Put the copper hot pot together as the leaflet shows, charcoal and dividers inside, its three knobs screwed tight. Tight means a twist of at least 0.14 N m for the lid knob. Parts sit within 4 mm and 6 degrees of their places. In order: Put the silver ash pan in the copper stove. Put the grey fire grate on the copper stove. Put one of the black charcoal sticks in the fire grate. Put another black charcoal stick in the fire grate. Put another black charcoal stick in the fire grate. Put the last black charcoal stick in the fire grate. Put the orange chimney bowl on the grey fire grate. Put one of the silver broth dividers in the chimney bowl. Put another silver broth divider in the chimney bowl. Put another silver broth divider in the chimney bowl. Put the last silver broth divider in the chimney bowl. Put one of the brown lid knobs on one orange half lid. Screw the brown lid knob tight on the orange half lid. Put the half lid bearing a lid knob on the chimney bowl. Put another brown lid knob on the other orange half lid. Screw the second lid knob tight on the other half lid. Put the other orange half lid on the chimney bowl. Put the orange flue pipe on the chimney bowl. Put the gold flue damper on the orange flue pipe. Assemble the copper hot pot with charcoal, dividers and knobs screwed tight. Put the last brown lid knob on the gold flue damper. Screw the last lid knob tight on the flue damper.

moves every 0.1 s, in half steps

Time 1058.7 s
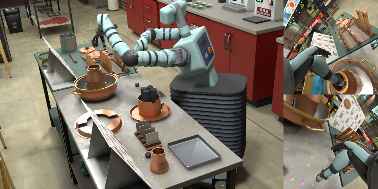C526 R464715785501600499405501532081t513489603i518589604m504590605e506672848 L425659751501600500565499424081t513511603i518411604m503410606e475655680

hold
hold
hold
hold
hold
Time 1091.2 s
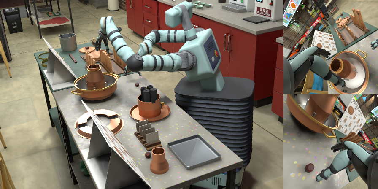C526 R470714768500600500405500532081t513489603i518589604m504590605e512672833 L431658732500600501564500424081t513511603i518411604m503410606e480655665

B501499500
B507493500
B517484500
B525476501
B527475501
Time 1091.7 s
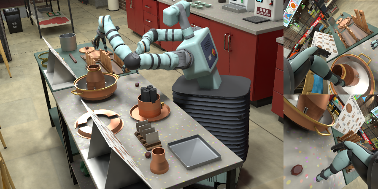C526 R465714778500600500405500532081t513489603i518589604m504590605e509673842 L426659743501600500565500424081t513511603i518411604m503410606e476656674

B520481500
hold
hold
hold
hold
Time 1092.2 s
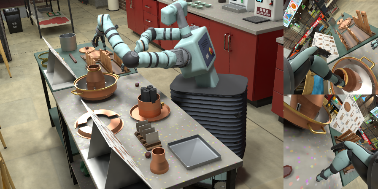C526 R464713781500600500405500532081t513489603i518589604m504590605e506672847 L426658746500600501565501424081t513511603i518411604m503410606e474655679

hold
hold
hold
hold
hold
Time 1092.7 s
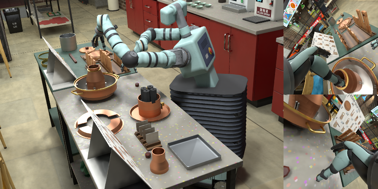C526 R464714782500600500405500532081t513489603i518589604m504590605e506672847 L425658747500600501565500424081t513511603i518411604m503410606e474655679

hold
hold
hold
hold
hold
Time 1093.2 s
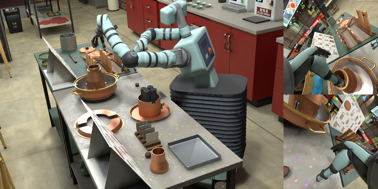C526 R463714783500600500405500532081t513489603i518589604m504590605e506672847 L425659747501600501565500424081t513511603i518411604m503410606e474655679

hold
hold
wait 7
B498503500
B489511500
B480520500
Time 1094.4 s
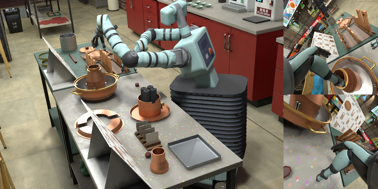C526 R464715781500600499405501532081t513489603i518589604m504590605e507672844 L425659746501600500564499424081t513511603i518411604m503410606e475655676

B476525500
B479522500
B488512500
hold
hold
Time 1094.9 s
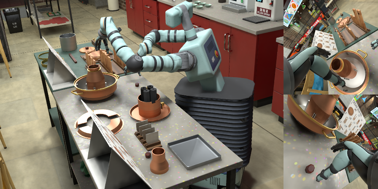C526 R469714768500600500405500532081t513489603i518589604m504590605e512673834 L430659732500600501565500424081t513511603i518411604m503410606e479656666

hold
hold
hold
hold
hold
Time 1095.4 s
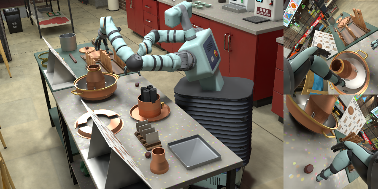C526 R469714768500600500405500532081t513489603i518589604m504590605e511672833 L430658733500600501565500424081t513511603i518411604m503410606e479655665

hold
hold
hold
hold
hold
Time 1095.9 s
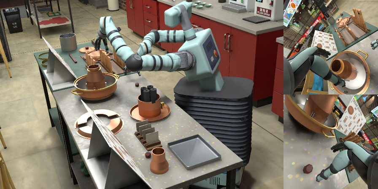C526 R469714769500600500405500532081t513489603i518589604m504590605e511672834 L430658733501600501565500424081t513511603i518411604m503410606e479655665

B501498500
B508491500
B518481500
B524475500
B522477500
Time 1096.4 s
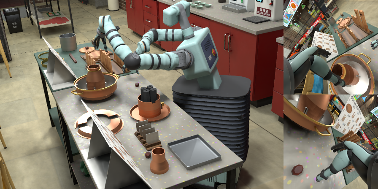C526 R467714775500600500405500532081t513489603i518589604m504590605e508673843 L428658740500600501565500424081t513511603i518411604m503410606e475656675

B513486500
hold
hold
hold
hold
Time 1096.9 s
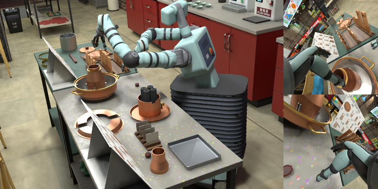C526 R465713781500600500405500532081t513489603i518589604m504590605e506672847 L426658746500600501565501424081t513511603i518411604m503410606e475655679

hold
hold
hold
hold
hold
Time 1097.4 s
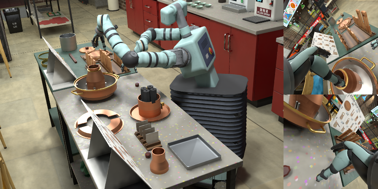C526 R464714782500600500405500532081t513489603i518589604m504590605e506672847 L425658747500600501565500424081t513511603i518411604m503410606e474655679

hold
hold
hold
hold
hold
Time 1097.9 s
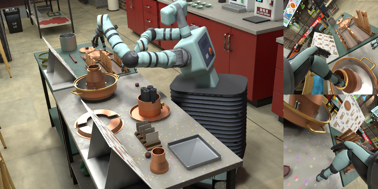C526 R464714782500600500405500532081t513489603i518589604m504590605e506672847 L425659747501600501565500424081t513511603i518411604m503410606e474655679

hold
hold
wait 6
B499501500
B494507500
B485517500
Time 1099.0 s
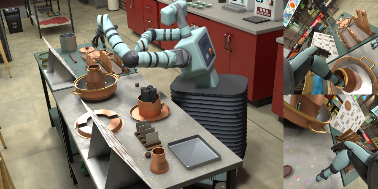C526 R464714781500600499405501532081t513489603i518589604m504590605e507672846 L426659746501600500565499424081t513511603i518411604m503410606e475655677

B478524499
B478524499
B486516500
hold
hold
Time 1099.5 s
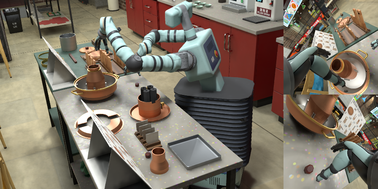C526 R469714768500600501405500532081t513489603i518589604m504590605e511672834 L430658732500600501564501424081t513511603i518411604m503410606e479655666

hold
hold
hold
hold
hold
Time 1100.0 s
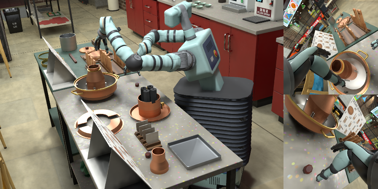C526 R469714769500600500405500532081t513489603i518589604m504590605e511672834 L430658733500600501564500424081t513511603i518411604m503410606e479655666

hold
hold
hold
hold
hold
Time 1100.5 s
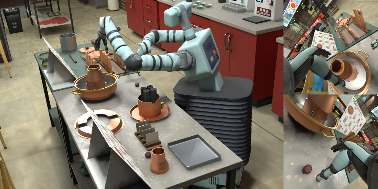C526 R469714769500600500405500532081t513489603i518589604m504590605e511672834 L430658734501600501564500424081t513511603i518411604m503410606e479655666

hold
B504496500
B512487500
B521478500
B524475500
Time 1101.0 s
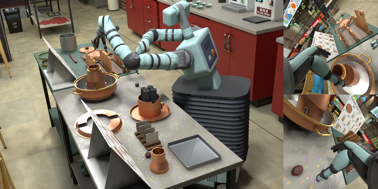C526 R465714778500600500405500532081t513489603i518589604m504590605e509672841 L426658743500600501564500424081t513511603i518411604m503410606e476655673

B519480500
B509490500
hold
hold
hold
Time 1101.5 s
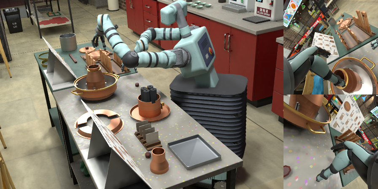C526 R464713782500600500405500532081t513489603i518589604m504590605e506672848 L425658746500600501565501424081t513511603i518411604m503410606e474655679

hold
hold
hold
hold
hold
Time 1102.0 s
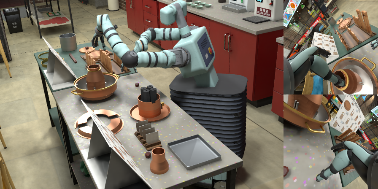C526 R463714783500600500405500532081t513489603i518589604m504590605e506672848 L425658748500600501564500424081t513511603i518411604m503410606e474655680

hold
hold
hold
hold
hold
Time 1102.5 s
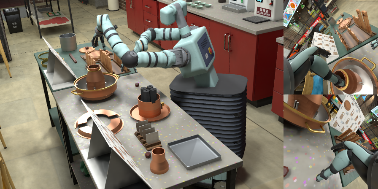C526 R463714783500600500405500532081t513489603i518589604m504590605e506672848 L424659748501600501564500424081t513511603i518411604m503410606e474655680

hold
hold
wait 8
B496503500
B487512500
B477521501
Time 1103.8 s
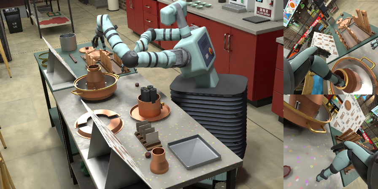C526 R464715781500600499405501532081t513489603i518589604m504590605e507672845 L425659746501600500564499424081t513511603i518411604m503410606e475655676

B472525501
B475522501
B485513501
hold
hold
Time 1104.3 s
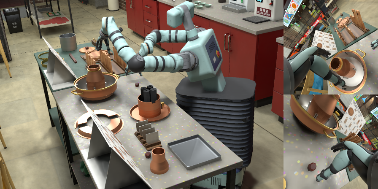C526 R471714767500600500405500532081t513489603i518589604m504590605e513673833 L432658731500600501565500424081t513511603i518411604m503410606e481656665

hold
hold
hold
hold
hold
